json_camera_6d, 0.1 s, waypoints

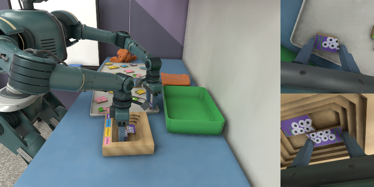R -72 153 787, -6 91 42, 10 42 -90, 64. L 55 51 1041, -3 91 42, -42 -39 82, 53. Base. Camera 498, 3 -91 -42
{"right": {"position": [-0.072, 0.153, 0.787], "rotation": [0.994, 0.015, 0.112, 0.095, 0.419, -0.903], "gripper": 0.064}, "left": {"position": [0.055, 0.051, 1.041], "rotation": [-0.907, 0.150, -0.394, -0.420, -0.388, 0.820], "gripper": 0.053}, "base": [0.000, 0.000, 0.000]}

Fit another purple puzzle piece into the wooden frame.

{"right": {"position": [-0.072, 0.154, 0.788], "rotation": [0.995, -0.018, 0.097, 0.095, 0.419, -0.903], "gripper": 0.054}, "left": {"position": [0.055, 0.051, 1.041], "rotation": [-0.905, 0.157, -0.395, -0.424, -0.380, 0.822], "gripper": 0.045}, "base": [0.000, 0.000, 0.000]}
